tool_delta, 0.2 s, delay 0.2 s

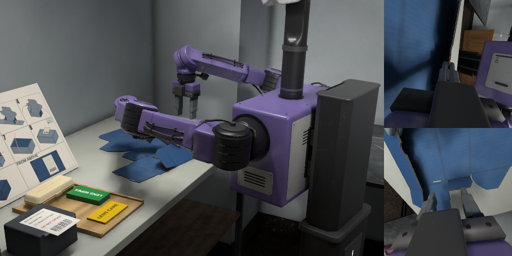R -17 530 1703, -1 100 0, -77 -1 63, 56. L -49 588 1539, 81 56 -17, 47 -80 -38, 3. Base. Camera 1475, 0 33 95, 100 -1 0

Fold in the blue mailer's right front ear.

R466394482501500500513 L499521504532500513498 B500500500
